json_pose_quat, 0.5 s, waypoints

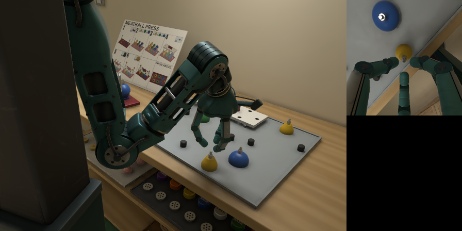R 262 -229 88, 0 0 -100, -95 32 0, 24, tips 0 -20 153, 17 10 152, -17 10 153. Base. Camera -317 -308 468, 84 28 -47, 33 -94 3
{"arm": {"position": [0.262, -0.229, 0.088], "rotation": [0.001, -0.582, 0.813, 0.002], "gripper": 0.024, "thumb": [0.000, -0.020, 0.153], "index": [0.017, 0.010, 0.152], "middle": [-0.017, 0.010, 0.153]}, "base": [0.000, 0.000, 0.000]}

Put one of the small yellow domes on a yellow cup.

{"arm": {"position": [0.263, -0.228, 0.055], "rotation": [0.000, -0.582, 0.813, 0.001], "index": [0.017, 0.010, 0.153], "middle": [-0.018, 0.010, 0.153]}}
